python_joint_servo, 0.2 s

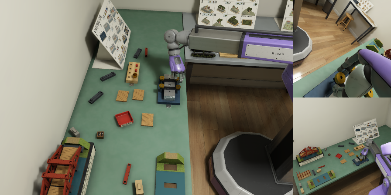R joints 20 80 214 27 -105 -133, 636 -143 76, 1 -1 -100, -40 92 -1, 31, tips 15 24 122, 24 70 123, 7 71 122, -9 31 78, -18 32 70. Torso joints 702. Base. Camera 758 807 975, 3 -66 -75, -100 -7 2
arm.servo_j([0.356, 1.393, 0.214, 0.466, -1.829, -2.319])
arm.gripper.move(0.031)
arm.move_thumb(0.015, 0.024, 0.122)
arm.move_index(0.024, 0.070, 0.123)
arm.move_middle(0.007, 0.071, 0.122)
arm.move_ring(-0.009, 0.031, 0.078)
arm.move_little(-0.018, 0.032, 0.070)
torso.move(0.702)
base.move(0.000, 0.000, 0.000)

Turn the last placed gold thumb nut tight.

arm.servo_j([0.306, 1.399, 0.235, 0.324, -1.958, -2.585])
arm.move_middle(0.006, 0.071, 0.122)
arm.move_ring(-0.009, 0.031, 0.077)
arm.move_little(-0.018, 0.032, 0.071)
